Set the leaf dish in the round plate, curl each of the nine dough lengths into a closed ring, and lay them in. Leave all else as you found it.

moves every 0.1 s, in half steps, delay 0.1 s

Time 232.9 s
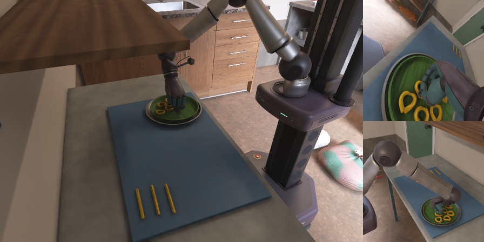C537 R495640468500600500534500406000t517535606i519556608m506544571r490541564l479540558e549532491

R502458500i499505500m500500502
R502438500t500499500m500500502l500499501
R502432498
R500448498m500500501l500499501
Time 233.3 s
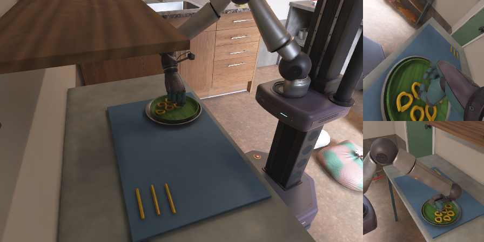C537 R495634468500600500534500406004t517533606i518561608m506543574r490540566l479540559e551530490

R500470500
hold
hold
hold
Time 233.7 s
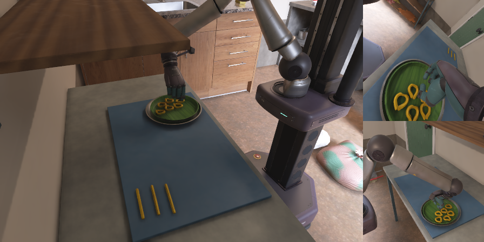C537 R494629468500600500534500406005t517533606i518561608m506543574r490540566l479539560e554527490

hold
Rt501497504i499504506
Rt500485514i497518515
Rt501468518i496534516
Rt498464512i499534509
Rt499473503i501524500
